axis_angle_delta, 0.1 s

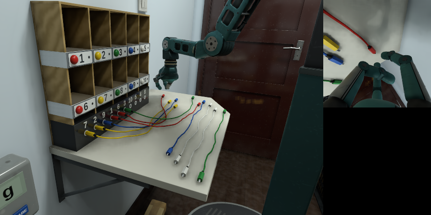R 547 -106 49, 47 -29 -83, 71 -43 56, 29, tips 0 29 107, 17 10 152, -17 10 152. Base. Camera -150 751 353, 60 -72 -35, -76 -65 4

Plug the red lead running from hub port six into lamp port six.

position: 0.0 0.1 0.1; rotation: 0.16 -0.82 0.54 0.3; gripper: 2.9; thumb: 0.0 0.0 0.0; index: 0.0 0.0 0.0; middle: 0.0 -0.1 0.0
